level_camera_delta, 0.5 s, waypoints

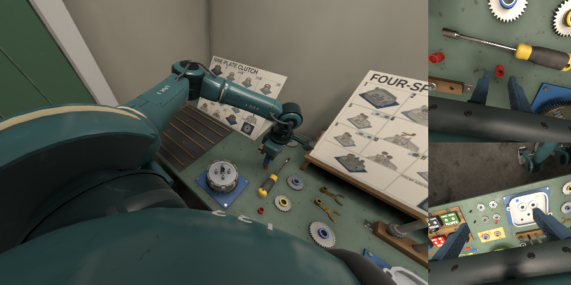R 438 143 -279, 0 100 0, -72 0 69, 110. L 211 449 333, 0 100 -1, -69 -1 -73, 31. Base. Head 44 46. Camera 495, 0 72 69, 100 0 0

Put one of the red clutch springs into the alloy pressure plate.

R500500500 L500520500500500500497
